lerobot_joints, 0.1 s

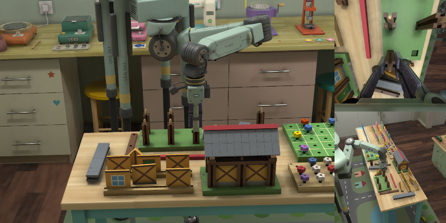R joints -58 101 83 126 77 89 43, 609 -45 86, 1 0 -100, -93 37 -1, 21. Torso joints 586. Base. Camera 2012 -675 831, -85 32 -41, 37 93 -3
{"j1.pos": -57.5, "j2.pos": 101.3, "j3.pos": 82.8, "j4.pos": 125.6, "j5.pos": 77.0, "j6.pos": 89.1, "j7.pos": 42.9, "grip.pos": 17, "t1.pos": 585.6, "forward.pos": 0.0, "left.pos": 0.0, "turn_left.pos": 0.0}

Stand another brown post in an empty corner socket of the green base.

{"j1.pos": -57.5, "j2.pos": 100.6, "j3.pos": 84.3, "j4.pos": 126.0, "j5.pos": 78.5, "j6.pos": 88.2, "j7.pos": 42.7, "grip.pos": 8, "t1.pos": 585.4, "forward.pos": 0.0, "left.pos": 0.0, "turn_left.pos": 0.0}
